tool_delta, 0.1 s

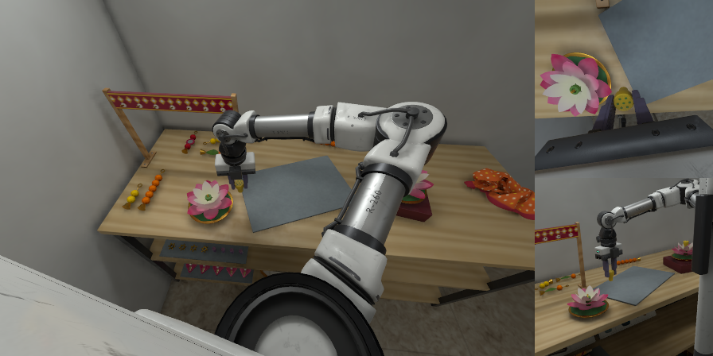R -91 527 415, 0 100 0, 100 0 9, 30. Base. Camera 661, 0 77 64, 100 0 0

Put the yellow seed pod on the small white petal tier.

R506447500500500493470 B500500500
